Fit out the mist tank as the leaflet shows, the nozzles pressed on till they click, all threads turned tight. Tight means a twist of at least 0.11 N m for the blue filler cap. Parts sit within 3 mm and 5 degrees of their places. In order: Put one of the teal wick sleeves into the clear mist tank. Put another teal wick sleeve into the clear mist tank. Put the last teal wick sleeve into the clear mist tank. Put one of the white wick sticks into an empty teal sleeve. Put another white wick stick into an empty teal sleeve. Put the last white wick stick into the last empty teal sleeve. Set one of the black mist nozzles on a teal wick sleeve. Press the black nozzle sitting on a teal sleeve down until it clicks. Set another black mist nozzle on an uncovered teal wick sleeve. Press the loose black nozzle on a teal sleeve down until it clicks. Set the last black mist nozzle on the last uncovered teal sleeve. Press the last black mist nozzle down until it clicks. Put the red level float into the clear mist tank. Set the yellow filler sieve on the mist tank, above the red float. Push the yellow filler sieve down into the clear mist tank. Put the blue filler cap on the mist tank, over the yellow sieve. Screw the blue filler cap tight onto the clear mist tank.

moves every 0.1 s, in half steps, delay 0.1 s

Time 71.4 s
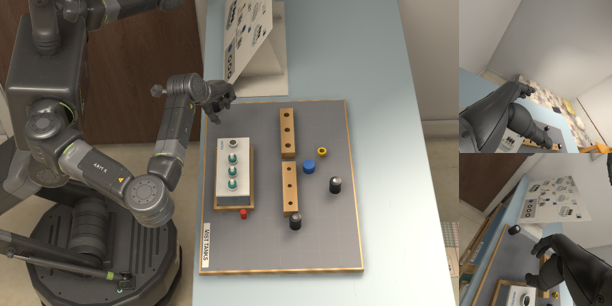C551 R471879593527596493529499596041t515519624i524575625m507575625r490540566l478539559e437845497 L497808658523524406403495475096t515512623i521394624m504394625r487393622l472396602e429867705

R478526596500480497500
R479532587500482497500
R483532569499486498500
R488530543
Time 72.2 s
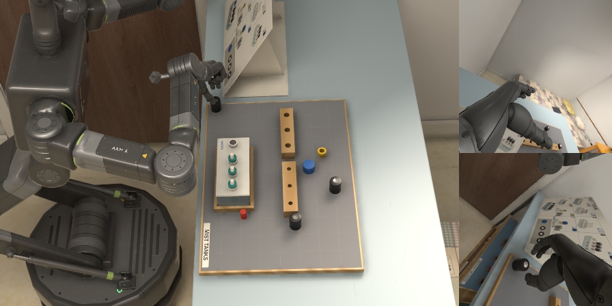C551 R465890619529595496512501599041t515519624i524575625m507575625r490540566l478539559e448850520 L497808658523524406403495475096t515512623i521394624m504394625r487393622l472396602e429867705

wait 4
R498498497
hold
hold
hold
R499512498
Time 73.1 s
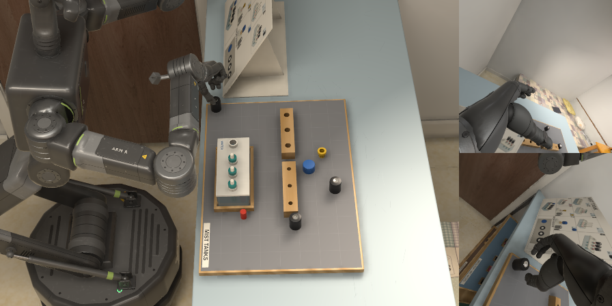C551 R465890619530595496512500599041t515519624i524575625m507575625r490540566l478539559e448850519 L497808658523524406403495475096t515512623i521394624m504394625r487393622l472396602e429867705

R499524498
R499528498
R499524498
R499522498
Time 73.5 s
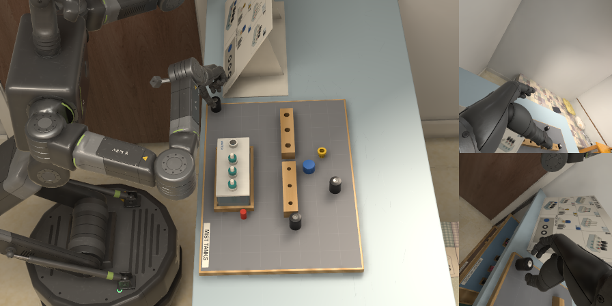C551 R465894619530595496512500599041t515519624i524575625m507575625r490540566l478539559e447853519 L497808658523524406403495475096t515512623i521394624m504394625r487393622l472396602e429867705

R498520497
R498512497
hold
R497498500
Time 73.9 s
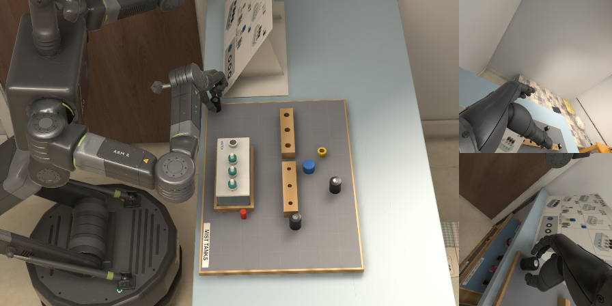C551 R465899619530595496512500599041t515519624i524575625m507575625r490540566l478539559e447856519 L497808658523524406403495475096t515512623i521394624m504394625r487393622l472396602e429867705

Rt500503500i500498500m500497500
Rt500506500i500496500m500495500
R499498498
Rt500505500i500496500m500495500
Rt500504500i500496500m500495500
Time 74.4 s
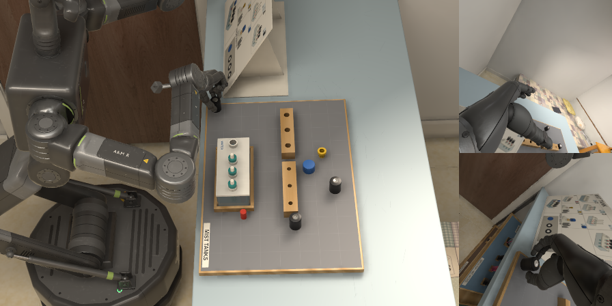C551 R465899619530595496512500599032t515524624i524571625m507571625r490540566l478539559e447856519 L497808658523524406403495475096t515512623i521394624m504394625r487393622l472396602e429867705

Rt500504500i500496500m500495500
Rt500504500i500496500m500495500
Rt499500500i500501500m499499500
Rt500505499i499499500m499498499
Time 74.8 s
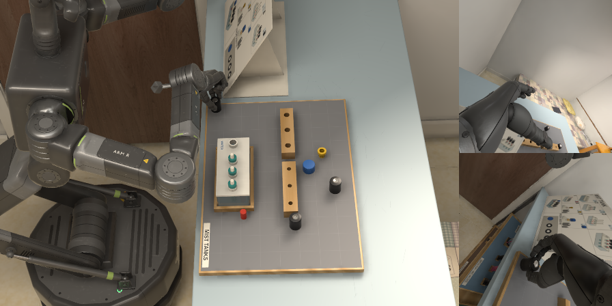C551 R465899619530595496512500599026t515526625i524567625m507566626r490540566l478539559e447856519 L497808658523524406403495475096t515512623i521394624m504394625r487393622l472396602e429867705

Rt501510497i499497499m499496498r500500497l501501498
Rt501513497i499495499m500495498
Rt501511497r500500497l501501497
Ri499494499m500494498r500500497
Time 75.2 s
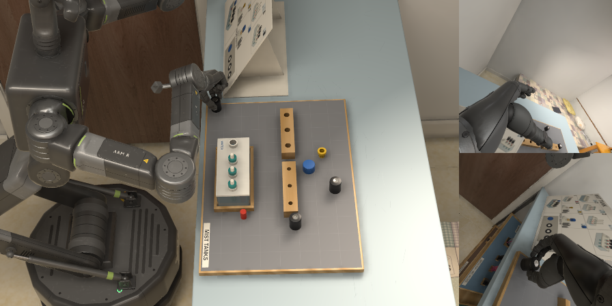C551 R465899619530595496512500599024t515528624i524568625m506566625r490540563l479540557e447856519 L497808658523524406403495475096t515512623i521394624m504394625r487393622l472396602e429867705

Rl500500498
Rr500500497l500500498
hold
R499492498t500511498r500501497l500501498
R499480498
R502466486500504500500r500501498l500501498
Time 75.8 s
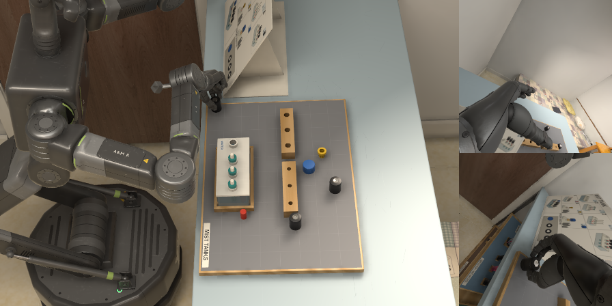C551 R465898619530595496512500599024t515528624i523567625m506566625r490540559l479540554e447855519 L497808658523524406403495475096t515512623i521394624m504394625r487393622l472396602e429867705

R504456464501510502500e491470469
R511452436501514502500t500511497r500501498l500501498
R516448414501518502500
R518450402501518502500
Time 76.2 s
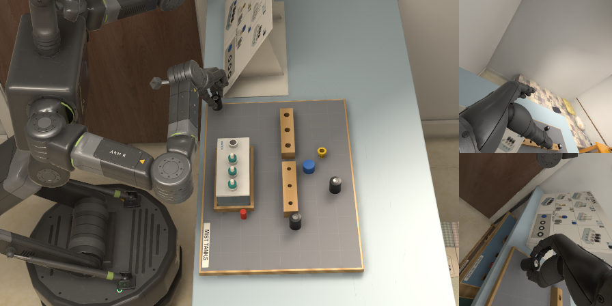C551 R467890613529596495518500598024t515528624i523567625m506566625r490541557l478541552e445850513 L497808658523524406403495475096t515512623i521394624m504394625r487393622l472396602e429867705

R518452400501518502500r499501499
R518456397501518502500
R518458397500518500500
R518460397500518500500e443480433
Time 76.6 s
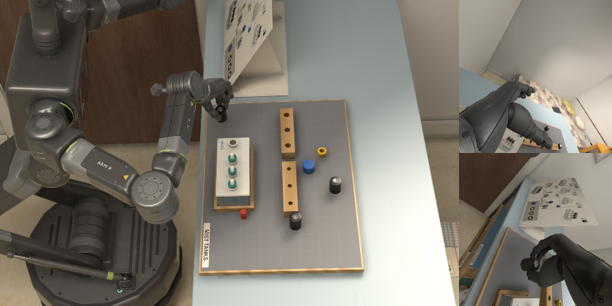C551 R471881592527596493530499595024t515528624i523567625m506566625r490542556l478542551e436846497 L497808658523524406403495475096t515512623i521394624m504394625r487393622l472396602e429867705

R518462397501516502500e442482442
R518468400501516502500e441488444
R519474404501516502500
R516486419500512503500
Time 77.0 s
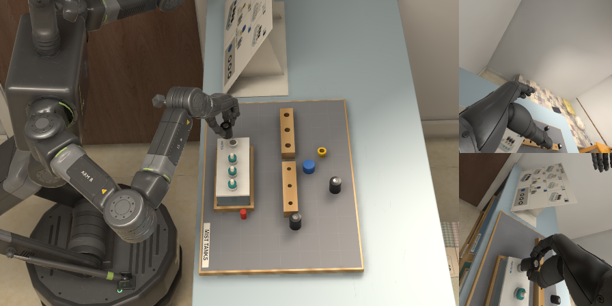C551 R475873571526596490542498591024t515528624i523567625m506566625r490542556l478542551e424843483 L497808658523524406403495475096t515512623i521394624m504394625r487393622l472396602e429867705

R510498444500506500500
R504506469
R501504489
R499500498498502501500
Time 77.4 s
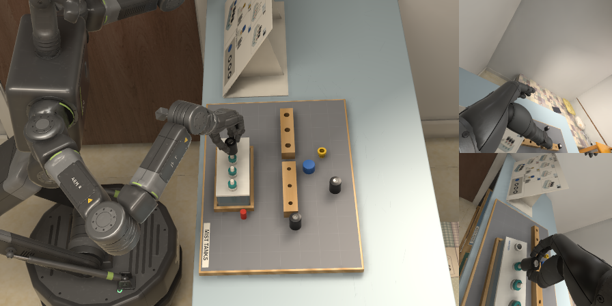C551 R478873558524596489547498588024t515528624i523567625m506566625r490542556l478542551e416844477 L497808658523524406403495475096t515512623i521394624m504394625r487393622l472396602e429867705

hold
hold
hold
hold
hold
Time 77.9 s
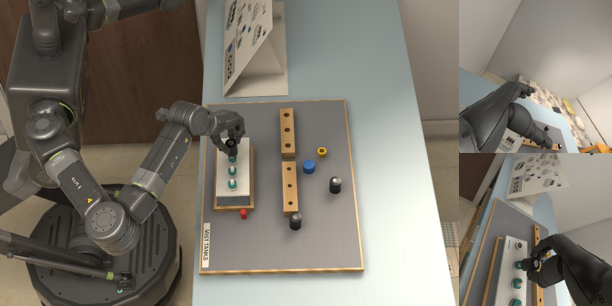C551 R478873558524596488548499588024t515528624i523567625m506566625r490542556l478542551e417844477 L497808658523524406403495475096t515512623i521394624m504394625r487393622l472396602e429867705

R498498501
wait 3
R500510500
R500520500
R500524500
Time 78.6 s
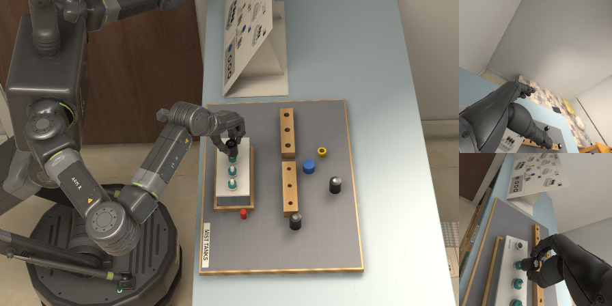C551 R478875558524596488548499588024t515528624i523567625m506566625r490542556l478542551e417844477 L497808658523524406403495475096t515512623i521394624m504394625r487393622l472396602e429867705

R498520501
R497520500
R497518500
R497518500
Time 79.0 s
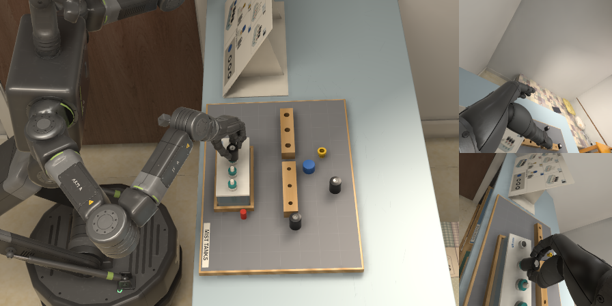C551 R479879558524596488548499588024t514528624i523567625m506566625r490542556l478542551e416846477 L497808658523524406403495475096t515512623i521394624m504394625r487393622l472396602e429867705

R498514501
R498508501
R497506500
hold
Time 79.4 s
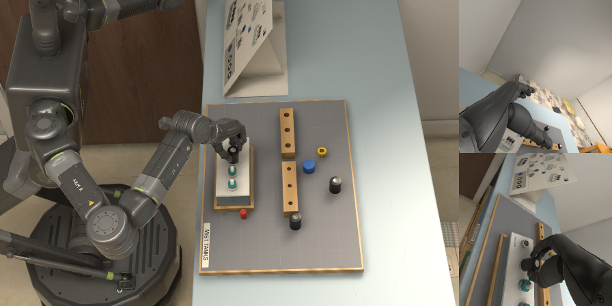C551 R479881558524596489548499588024t513528624i523567625m506567625r490542556l478542551e416847477 L497808658523524406403495475096t515512623i521394624m504394625r487393622l472396602e429867705

hold
R497492500
R497480500
R497470500
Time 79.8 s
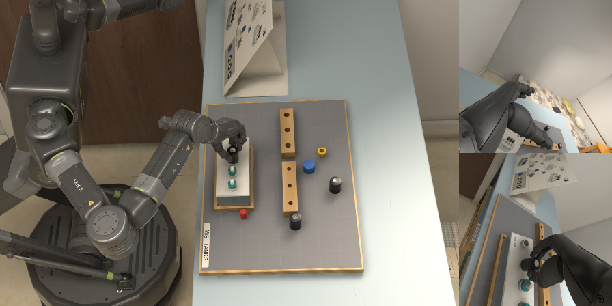C551 R479881558524596488548499588024t514528624i523567625m506567625r490542556l478542551e416847477 L497808658523524406403495475096t515512623i521394624m504394625r487393622l472396602e429867705

R497466500
R497466500
R497470500
R500480500
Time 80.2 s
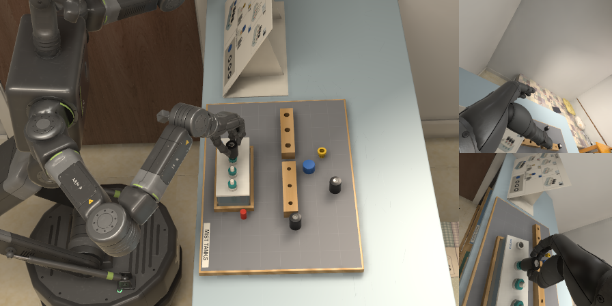C551 R478874558524596489548499588024t514528624i523567625m506567625r490542556l478542551e417845477 L497808658523524406403495475096t515512623i521394624m504394625r487393622l472396602e429867705

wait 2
R497498500
hold
R497504500e496494498
R499516498503500500500
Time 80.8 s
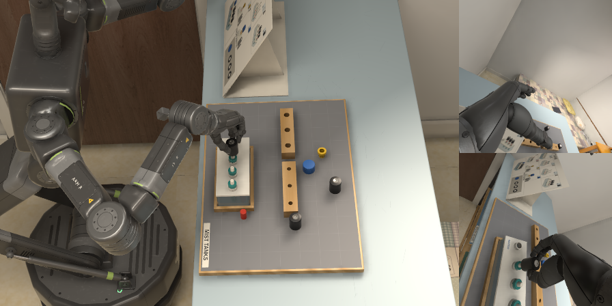C551 R479873558524596488548499588024t514528624i523567625m506567625r490542556l478542551e417844478 L497808658523524406403495475096t515512623i521394624m504394625r487393622l472396602e429867705

R499524498
R497526500501500502500
R497522500
R497518500
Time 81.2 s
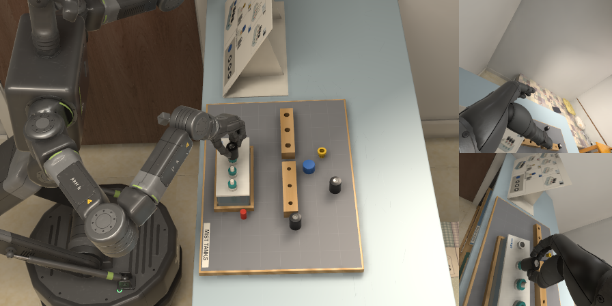C551 R479877558523597490548498588024t514528624i523567625m506567625r490542556l478542551e416845477 L497808658523524406403495475096t515512623i521394624m504394625r487393622l472396602e429867705

R497518500
R498516501
R498512501
Rt502510498i499494498r500501500
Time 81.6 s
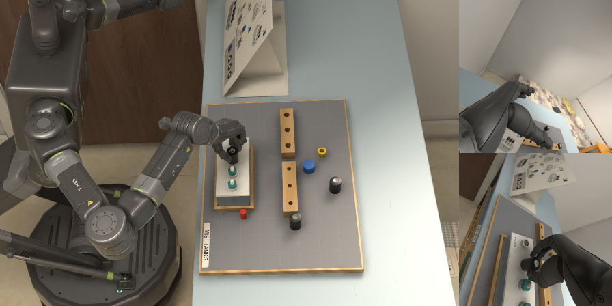C551 R478882558523597490548498588024t514528624i523567625m506567625r490542556l478542551e415847477 L497808658523524406403495475096t515512623i521394624m504394625r487393622l472396602e429867705

R497500500
hold
hold
Rt500508498i500496499m500496499
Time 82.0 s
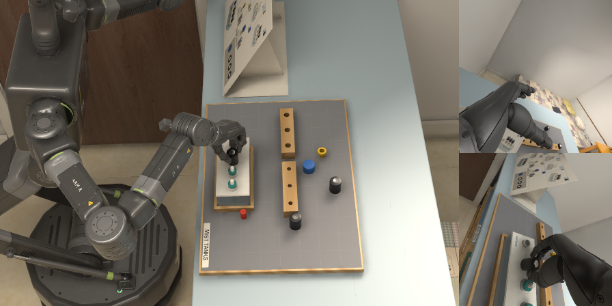C551 R478882558523597490548498588024t515527624i523567625m506566625r490543556l478542551e415847477 L497808658523524406403495475096t515512623i521394624m504394625r487393622l472396602e429867705

Rt500503500i500499500m500499500
Rt500499500i500501500m500501500
Rt500499500i500501500m500501500
Rt500498500i500502500m500502500
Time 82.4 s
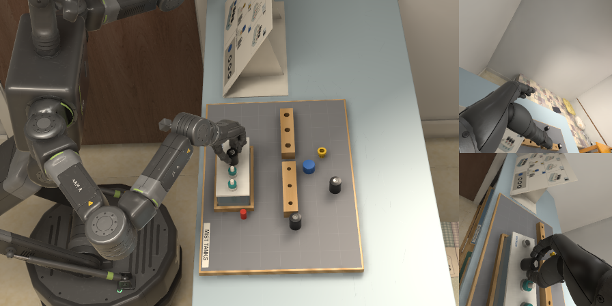C551 R478882558523597490548498588026t515526625i524568625m506566626r490543556l478542551e415847477 L497808658523524406403495475096t515512623i521394624m504394625r487393622l472396602e429867705

Rt500498500i500503500m500503500
Rt500497500i500504500m500504500
Rt500497500i500502500r500499502l500499501
Rm500502500r500498506l501498505
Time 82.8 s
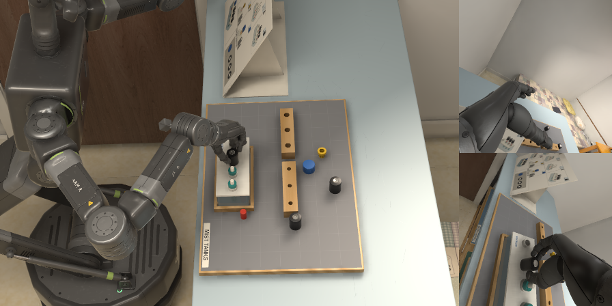C551 R478882558523597490548498588031t515524625i524571625m506570626r490543556l478542551e415847477 L497808658523524406403495475096t515512623i521394624m504394625r487393622l472396602e429867705

Rr500499504l500499503
Rr500497504l501498505
R498488501r500498504l501499504
R498476501l501499504
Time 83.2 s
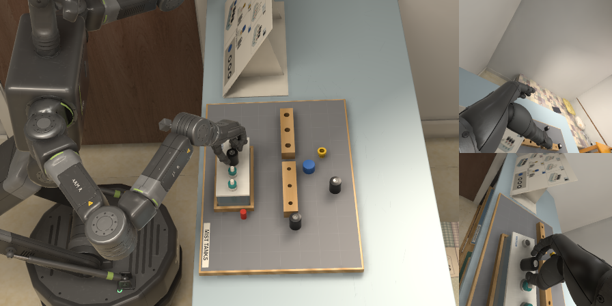C551 R478882558523597490548498588035t515522625i524572625m506571626r490541561l478540555e415847477 L497808658523524406403495475096t515512623i521394624m504394625r487393622l472396602e429867705

R498466501
R499466498501500502500t500504500i500498501m500497500r500501502
R499476498503500508500t500506500i500496501m500495500r500501502l500500501
R502490499507500515500t500506500i500495500m500495500
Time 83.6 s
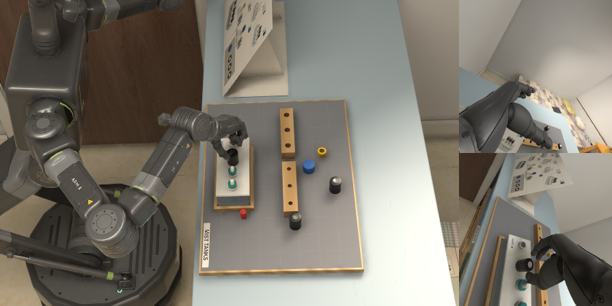C551 R478877558522597490548498588034t515522625i524571625m506571626r490540565l479539559e416845477 L497808658523524406403495475096t515512623i521394624m504394625r487393622l472396602e429867705

R503498500509498518500t500506500i500493500m500494500
R503500498510500520500t500505500i500493500m500494500
R502498499509500518500t500505500i500494500m500494500
R502498499508500517500t500505500i500493500m500494500
